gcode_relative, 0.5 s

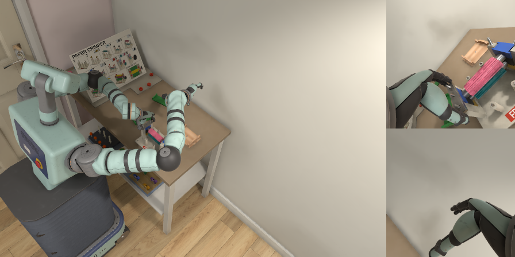R 648 -240 313, 47 7 -88, 87 13 48, 81, tips 13 -10 103, 18 89 104, 3 90 105. L 469 -99 112, 1 6 -100, -100 -2 -1, 74, tips 12 2 104, 20 -85 105, 5 -85 105. Base. Camera -174 -891 1363, 50 38 -78, 69 -72 9

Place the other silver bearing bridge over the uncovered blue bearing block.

T2 G91 G1 X0.8 Y0.6 Z6.1 A0.0 B0.0 C-0.3 S79.9
T2 M100 (thumb) 0.0 4.1 0.0
T2 M100 (index) 0.0 -1.0 0.0
T2 M100 (middle) 1.0 0.8 -0.3
